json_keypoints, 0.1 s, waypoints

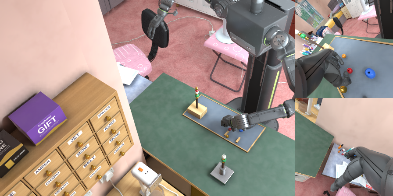R 456 -350 316, 0 0 -100, 100 0 0, 81, tips 13 -10 103, 18 89 104, 3 90 105, -11 90 102, -24 88 86. L 443 268 35, 0 0 -100, 9 100 0, 13, tips 14 -21 90, 14 -57 92, 6 -37 62, -8 -34 55, -18 -33 50. Base. Camera 1162 920 1433, -26 -60 -76, -83 53 -14
{"right": {"points": [456.4, -349.9, 436.1, 405.8, -349.8, 316.2, 506.4, -349.8, 315.9], "thumb": [12.5, -10.4, 103.3], "index": [17.7, 89.0, 104.3], "middle": [3.3, 89.6, 105.3], "ring": [-10.5, 89.9, 102.2], "little": [-23.7, 87.8, 85.8]}, "left": {"points": [443.4, 267.4, 155.0, 444.9, 284.5, 35.0, 441.8, 251.2, 34.9], "thumb": [14.1, -21.2, 90.5], "index": [14.2, -57.4, 91.7], "middle": [5.6, -37.1, 62.3], "ring": [-8.5, -33.8, 55.4], "little": [-17.6, -33.1, 49.8]}, "base": [0.0, 0.0, 0.000]}

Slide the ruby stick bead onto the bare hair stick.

{"right": {"points": [456.3, -349.7, 436.1, 405.8, -349.7, 316.1, 506.4, -349.6, 316.0]}, "left": {"points": [444.5, 266.9, 126.0, 445.8, 284.1, 6.0, 443.0, 250.8, 5.9], "thumb": [14.0, -20.5, 90.5], "index": [13.8, -56.9, 91.6], "middle": [5.6, -37.1, 62.4], "ring": [-8.6, -32.7, 54.4], "little": [-17.4, -33.1, 49.9]}, "base": [-0.1, 0.0, 0.000]}
